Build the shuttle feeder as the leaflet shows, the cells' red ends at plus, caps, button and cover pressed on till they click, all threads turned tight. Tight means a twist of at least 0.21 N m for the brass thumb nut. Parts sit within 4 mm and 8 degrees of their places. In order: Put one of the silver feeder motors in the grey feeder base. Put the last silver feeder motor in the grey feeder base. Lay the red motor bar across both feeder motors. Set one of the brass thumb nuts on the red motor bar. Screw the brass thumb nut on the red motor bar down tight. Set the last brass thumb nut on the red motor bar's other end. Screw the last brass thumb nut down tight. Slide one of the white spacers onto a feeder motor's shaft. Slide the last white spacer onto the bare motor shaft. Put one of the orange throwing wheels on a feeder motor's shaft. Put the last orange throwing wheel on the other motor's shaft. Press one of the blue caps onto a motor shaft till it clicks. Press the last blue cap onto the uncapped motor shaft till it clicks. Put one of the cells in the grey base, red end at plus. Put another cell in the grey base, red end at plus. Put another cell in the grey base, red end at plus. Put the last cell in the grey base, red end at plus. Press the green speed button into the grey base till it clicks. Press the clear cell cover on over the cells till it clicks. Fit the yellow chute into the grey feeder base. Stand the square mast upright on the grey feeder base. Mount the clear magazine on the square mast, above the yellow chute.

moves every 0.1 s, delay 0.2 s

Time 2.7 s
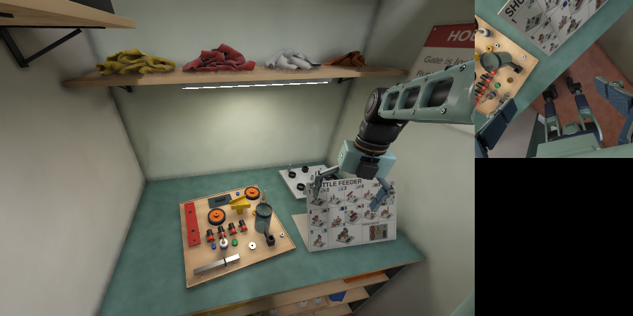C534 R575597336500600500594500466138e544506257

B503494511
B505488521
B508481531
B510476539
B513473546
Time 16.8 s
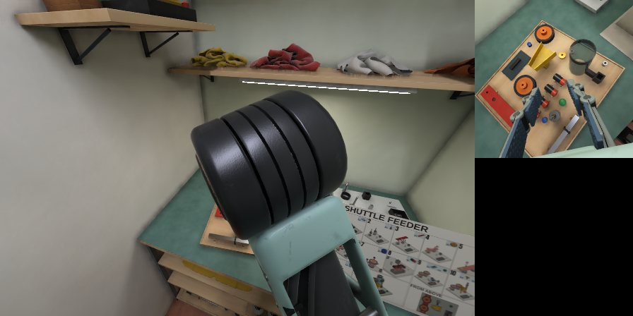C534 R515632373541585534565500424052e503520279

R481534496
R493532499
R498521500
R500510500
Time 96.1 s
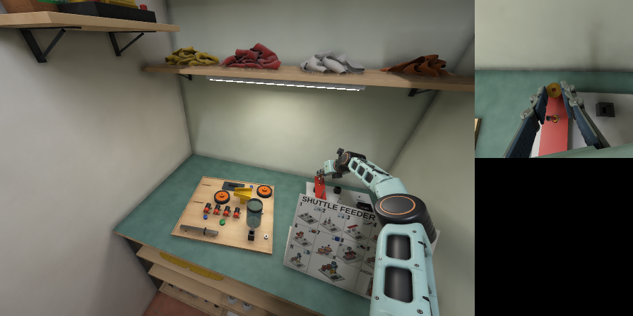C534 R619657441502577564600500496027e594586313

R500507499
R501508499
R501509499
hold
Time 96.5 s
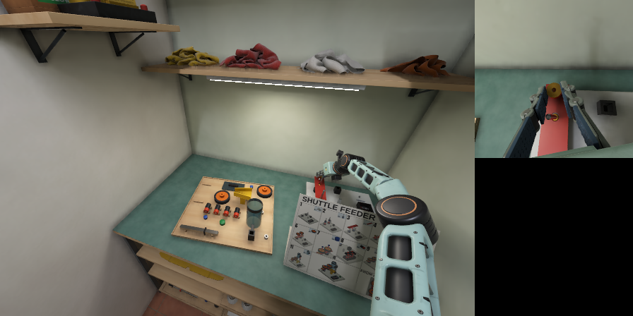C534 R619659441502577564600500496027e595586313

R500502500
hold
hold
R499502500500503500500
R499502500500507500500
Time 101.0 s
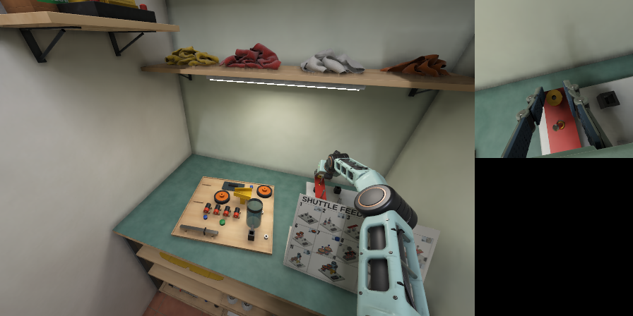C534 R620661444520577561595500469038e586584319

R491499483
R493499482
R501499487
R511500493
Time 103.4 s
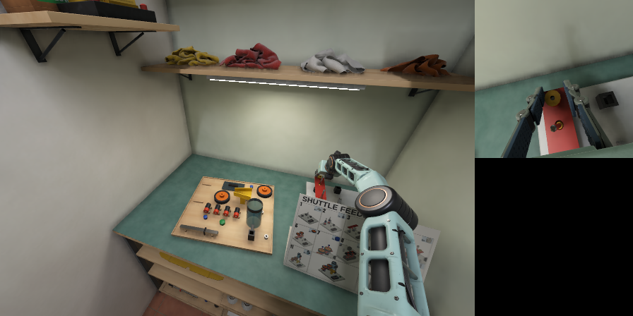C534 R621661443520577561595500469038e586585319

R495500503
R488499504
R486499497
R491499488
R491500482
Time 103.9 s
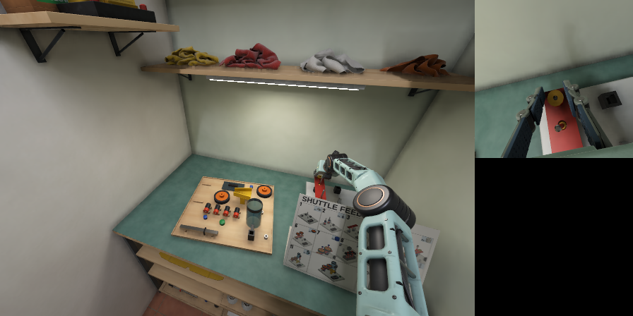C534 R620662444520577561595500469038e585584319

R492500482
R502500487
R512501493
R513501503
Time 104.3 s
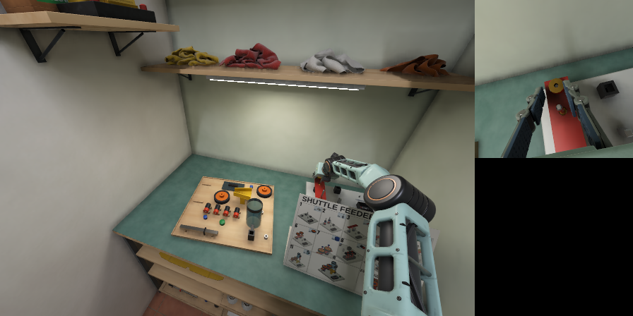C534 R616661438521576561595500469038e587573316

R508501513
R506500518
R506501517
R498501512
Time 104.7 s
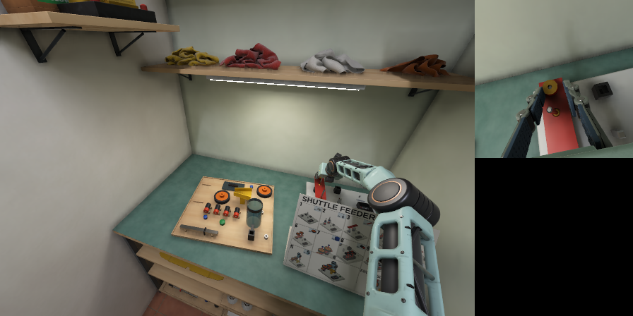C534 R619661438520577561595500469038e588577316

R490500507
R487499498
R491499488
R491500482e509473489
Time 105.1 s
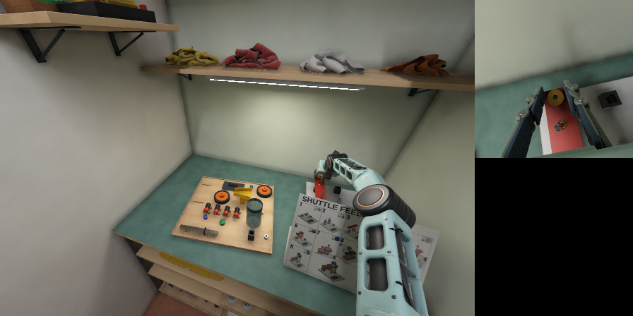C534 R619662444520577561595500469038e585584320

R493500483
R501500487
R512500493
R513500503
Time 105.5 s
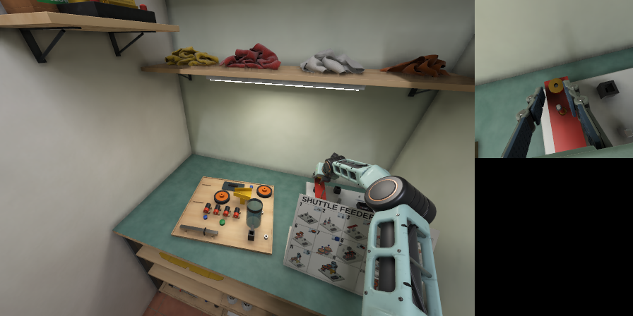C534 R616662438520576561595500469038e587574316

R509501512
R506501518
R506501517
R499501512
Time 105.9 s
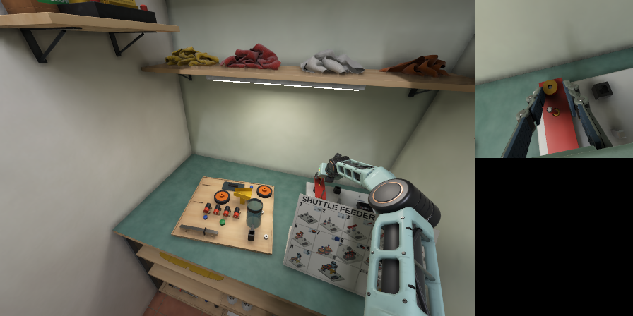C534 R620661439520577561595500469038e589578316

R489500506
R487499498
R491499488
R492500483
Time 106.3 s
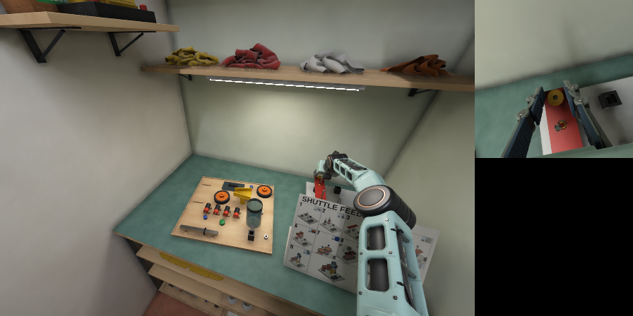C534 R619662444520577561595500469038e585584319

R493500483
R501500487
R511500493
R513501503
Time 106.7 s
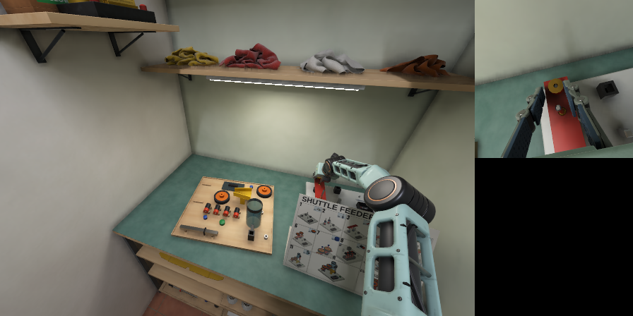C534 R616662438521576561595500469038e587574316

R508501512
R506500517
R506501518
R498501513
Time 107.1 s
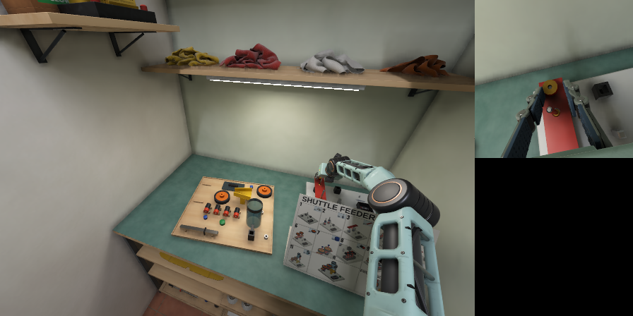C534 R620662439520577561595500469038e589577316

R490501507
R488499497
R491499488
R491499483e509474489
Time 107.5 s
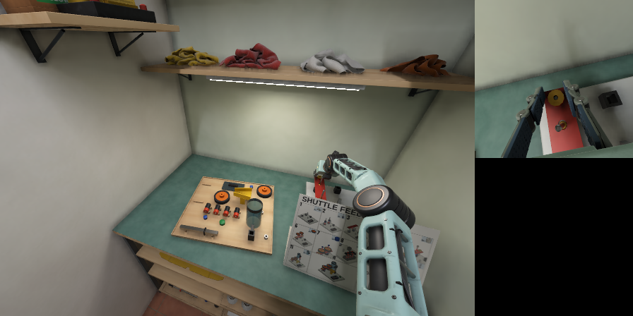C534 R619662444520577561595500469038e585584319

R493500482
R501500487
R512500493
R513501504
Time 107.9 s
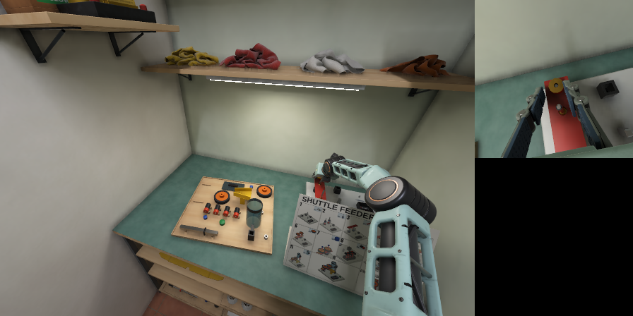C534 R616662438520576561595500469038e587574316

R509501513
R506501518
R506501517
R499501512
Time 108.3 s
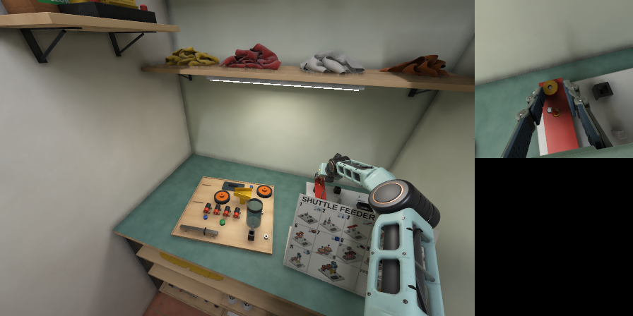C534 R619662438520577561595500469038e589578316

R489500507
R487499497
R491499488
R491499483
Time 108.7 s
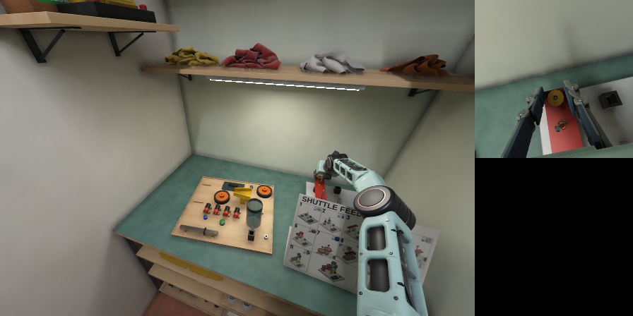C534 R619662444520577561595500469038e585585319

R492500483
R502500487
R512501492
R513500503
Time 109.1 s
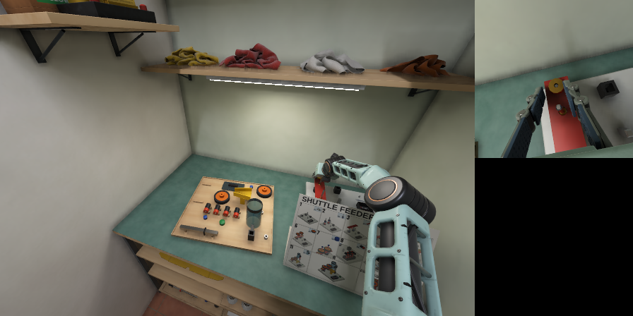C534 R616662438520576561595500469038e587574316

R508501513
R505500518
R507501517
R506501510
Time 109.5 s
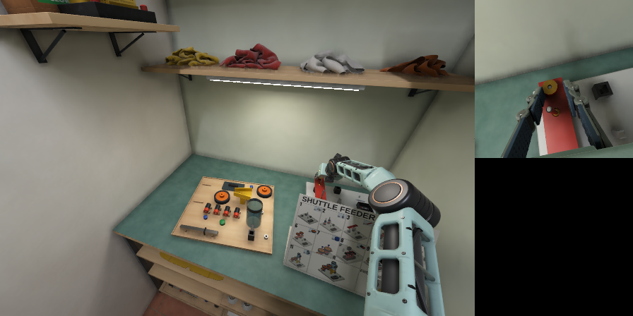C534 R620662439520577561595500469038e589578316

hold
hold
hold
R495500502
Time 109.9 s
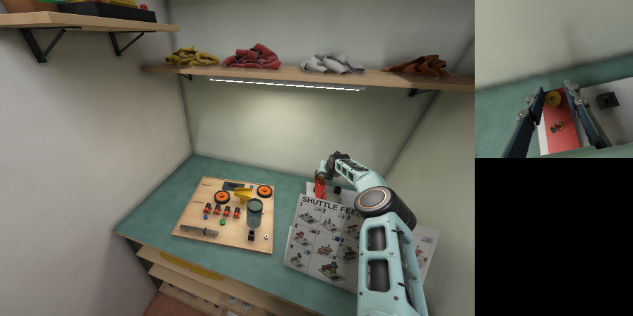C534 R621662444520577561595500469038e586586319

R488500502
R486500496
R491499488
R492499483e509475489
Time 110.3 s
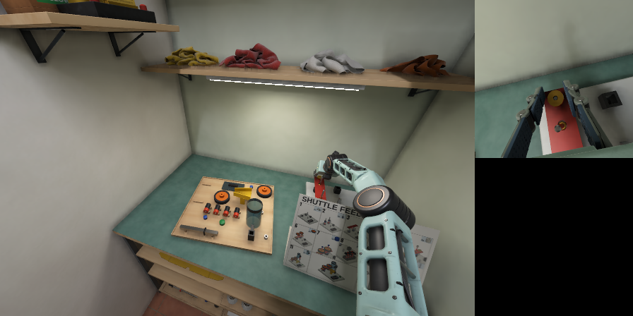C534 R619662444520577561595500469038e585584319

R493499483
R501500487
R511500493
R514500503
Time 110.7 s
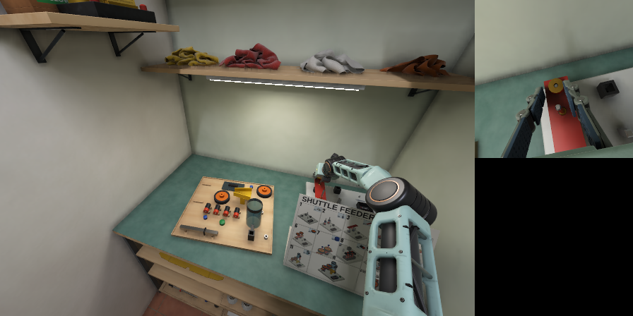C534 R616662438520576561595500469038e588574316

R508501513
R505501517
R506502517
R498501512
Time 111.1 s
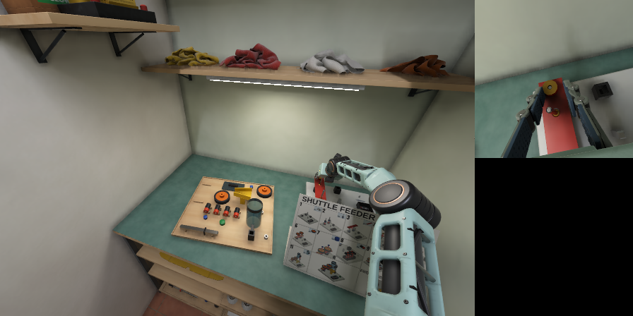C534 R620662439520577561595500469038e590578316

R490501506
R487499497
R491499488
R491499484
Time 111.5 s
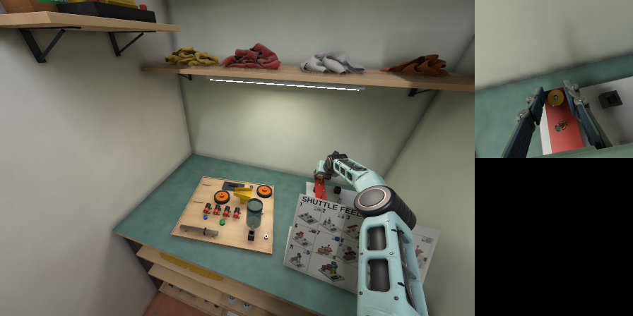C534 R619662444520577561595500469038e586585319

R494500483
R501500486
R512500493
R513500504
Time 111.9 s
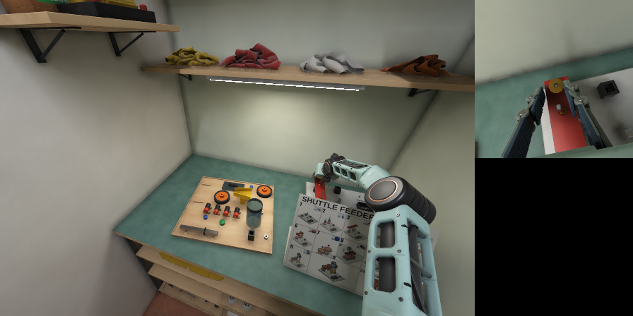C534 R616662439521576561595499469038e587574316

R508501513
R506501517
R506501517
R498501512
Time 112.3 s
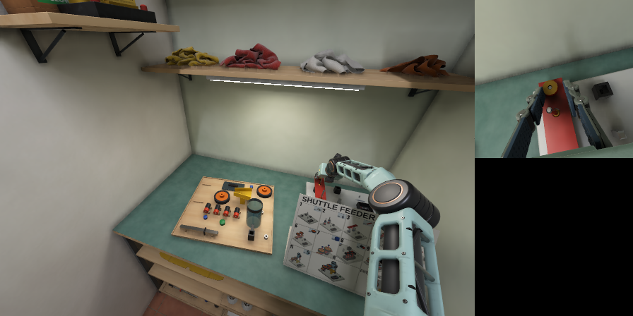C534 R620662439520577561595500469038e589578316

R490501507
R488499497
R491499488
R492499483e509475490
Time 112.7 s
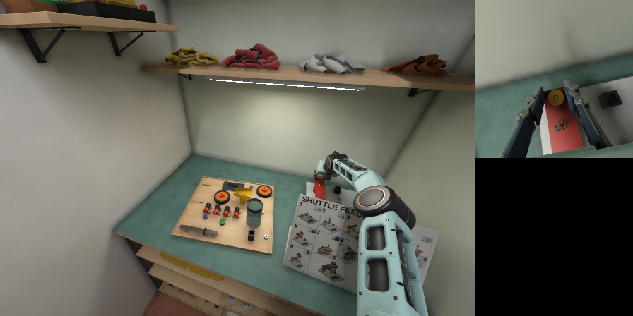C534 R619662444520577561595500469038e585585319

R492499484
R498500490
R506500497
R508500506
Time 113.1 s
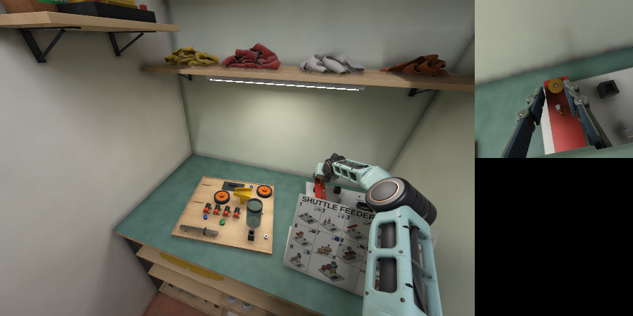C534 R616662438520576561595500469038e588575316

R505501510500499500500
R502501507500495500500
R502501502500491500500
R503499500500487500500
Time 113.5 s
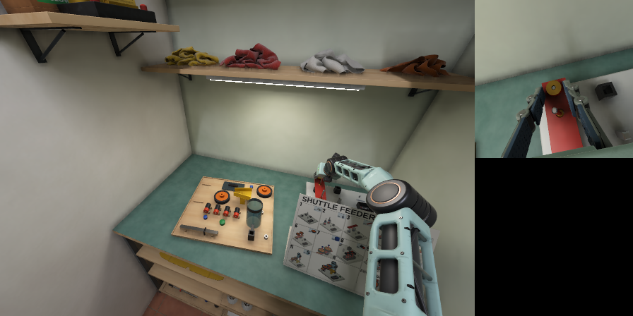C534 R618662440520577561595500469038e589578316

R502501499500485500500
R502500500500486500500
R501500500500490500500
R500500500501495500500
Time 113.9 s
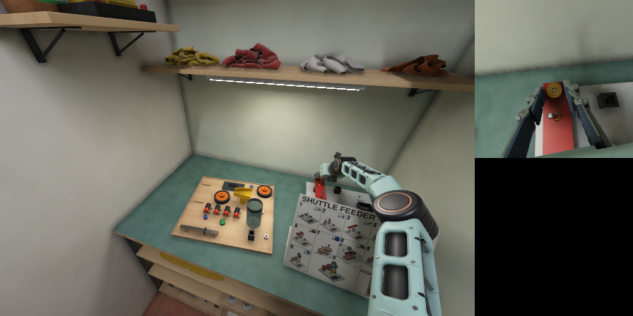C534 R619662440509577563599500487038e594585313

R500500500501498500462
hold
R500500500
hold
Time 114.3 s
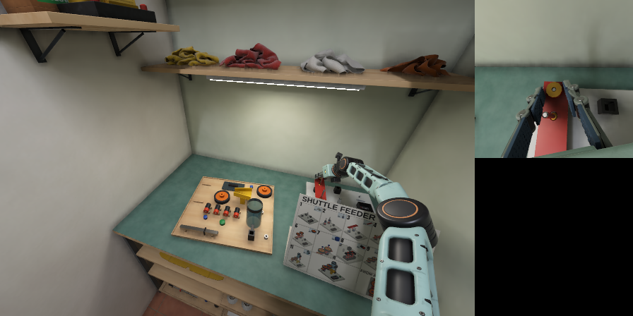C534 R619662440503577564600500496035e596588312

hold
hold
hold
R499500500500504500500
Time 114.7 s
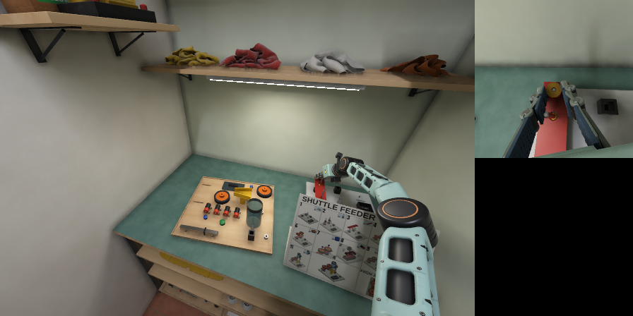C534 R619662440503577564600500496028e596588312

R499500500500509500500
R498500501499514500500
R497500502499517500500
R497501502500518500500
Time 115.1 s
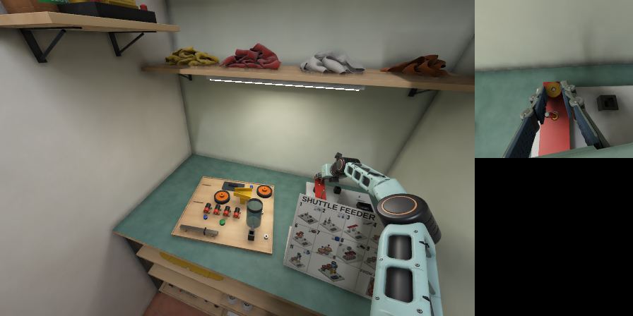C534 R619662440509577564599500486027e595585313

R498500502501517500500
R498500502500514500500
R499500502500510501500e488500507
R499499502501506501500
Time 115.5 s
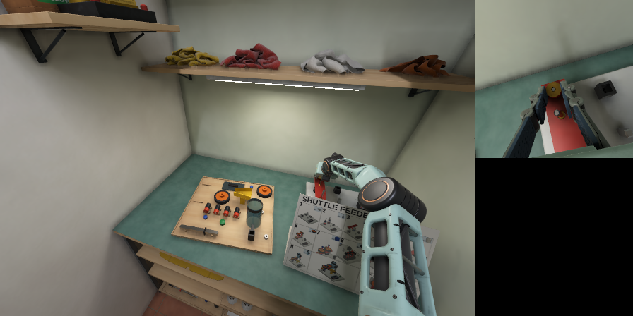C534 R618662440526577559592499461027e585577318

R500500502501502500500
hold
hold
R500500502500499500510
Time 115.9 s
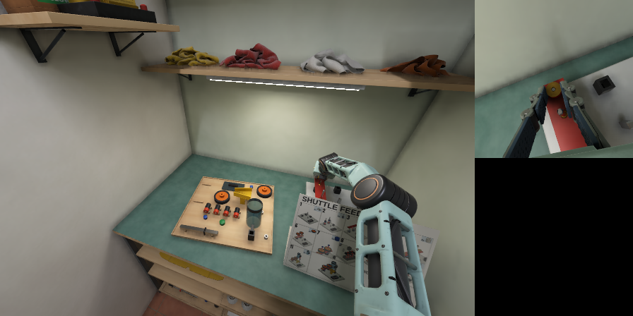C534 R618662440530577557589500454027e582577320

R500500502500499500509
R500500501500500500500
hold
R500500500500498500500
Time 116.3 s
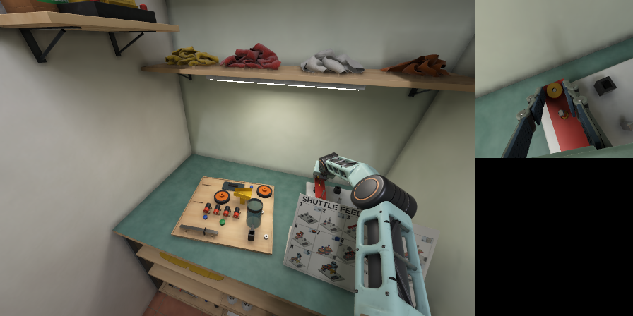C534 R618662441529577557589500455036e582577320

R501501499500493500500
R502501499500488500500
R502500499500484500500
R502500499500482500500
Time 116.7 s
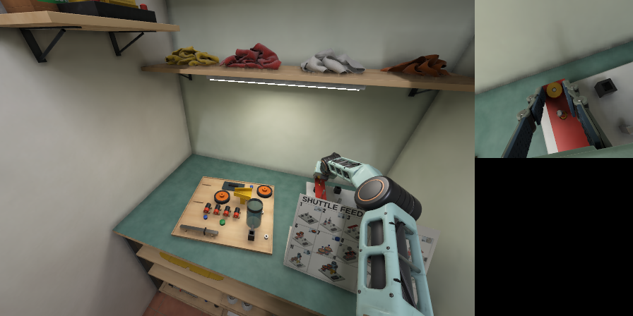C534 R618662440526577559592499461036e584577319

R502500500500482501500
R502500500500483501500
R502501499500487500500
R501501499501491500500
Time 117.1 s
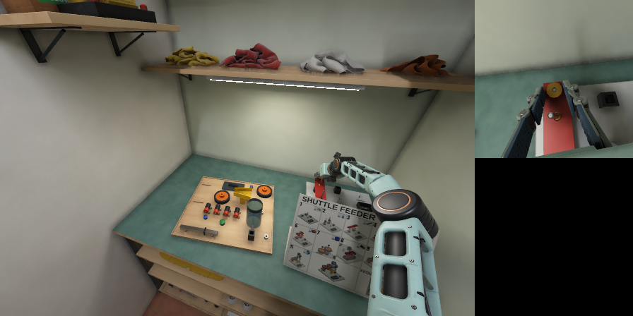C534 R619662440509577563599500486036e593583314

hold
R500500500500499500464
hold
hold
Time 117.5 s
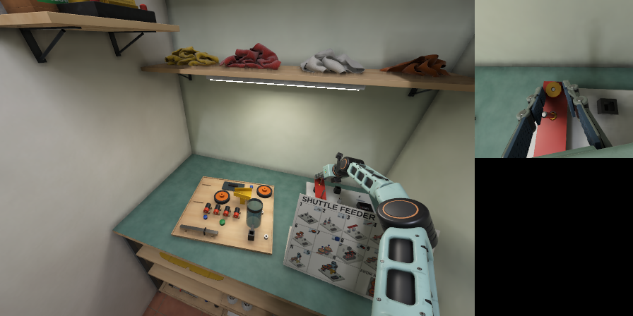C534 R619662440502577564600500497036e596589312

hold
hold
hold
R500500501500502500500
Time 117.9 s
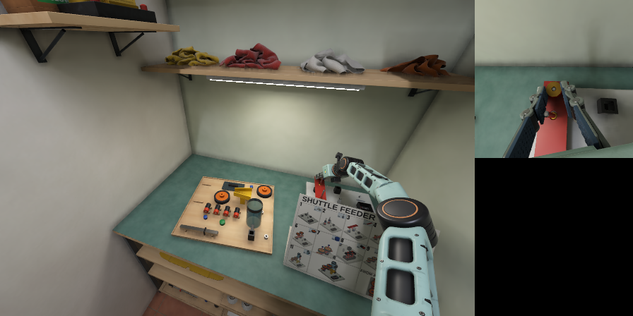C534 R619662440503577564600500496027e596588313

R500500501500507500500
R499500502500512501500
R498500502500516501500
R498500502501517500500
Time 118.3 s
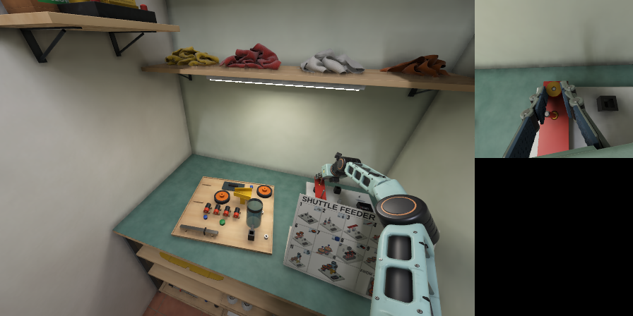C534 R619662440508577563599499489027e595586313

R498500502501518500500
R499500502500516501500e480493511
R499499502500513501500
R500499502501508500500
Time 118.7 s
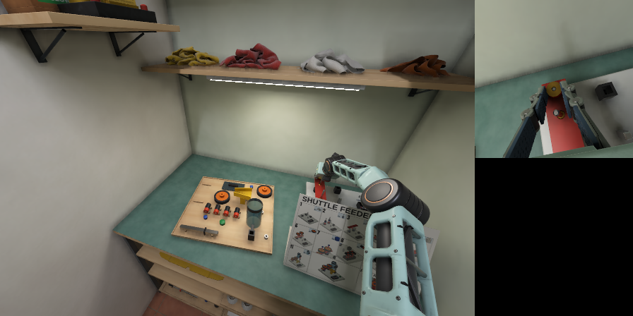C534 R618662440522577560594499467027e587578317

hold
hold
hold
R501499502501500500510
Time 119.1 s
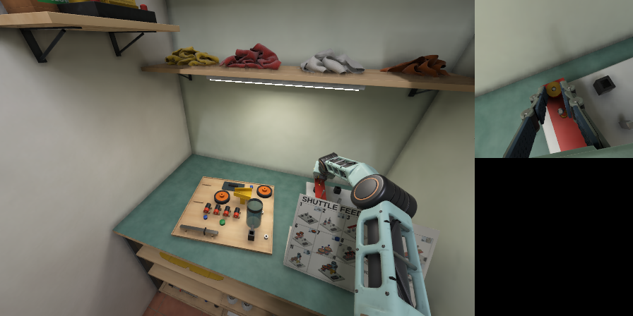C534 R618662440529577557589499455027e582577320

R501499502501500500509
hold
hold
R500501499500498500500
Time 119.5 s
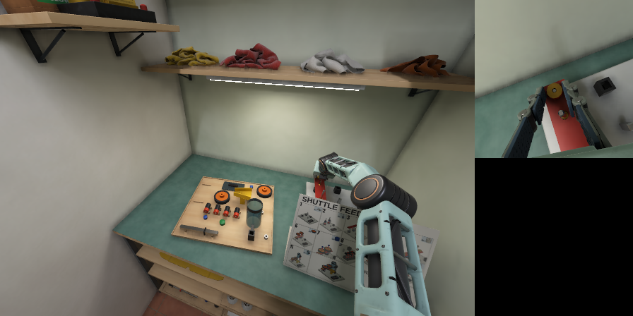C534 R618662441530576557589499455034e582577320

R501501499500493500500
R502501499500488501500
R502501499500485501500
R502500499500482500500
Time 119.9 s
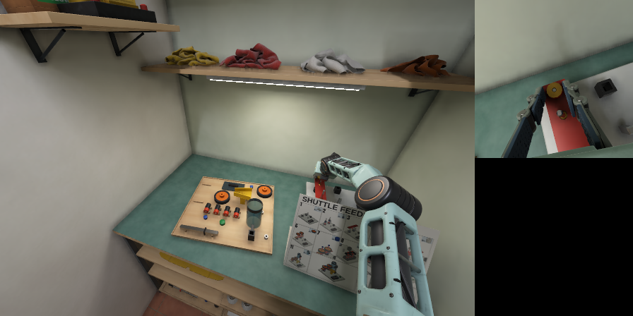C534 R618662440525576559592499461036e584577319

R502500500500481500500
R502500499500484500500
R502500500500487500500
R501500500500491500500
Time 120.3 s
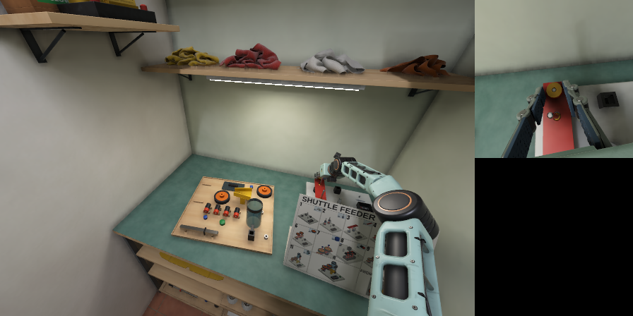C534 R619662440509577563599500486036e593583314

hold
R500500500501499500464
hold
hold
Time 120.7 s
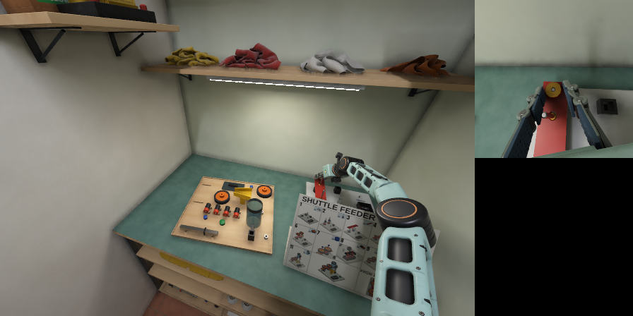C534 R619662440503577564600500496036e596589313

hold
hold
hold
R500500500500502501500
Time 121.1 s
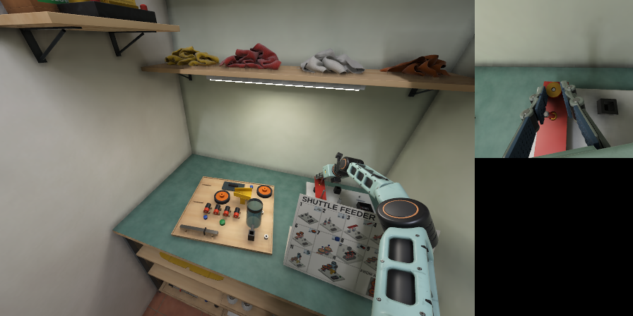C534 R619662440503577564600500496028e596588312

R499500501500507501500
R498500501500512500500
R498500501500516500500
R498500501500517500500
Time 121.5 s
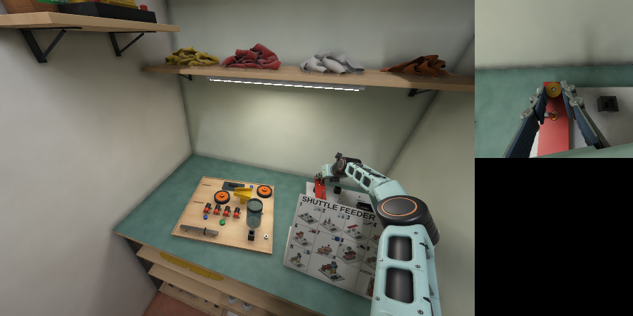C534 R619662440507577564599500489027e595587313

R498500502500517500500
R498500502500516500500e479492511
R498499502500513500500
R499499502500508501500
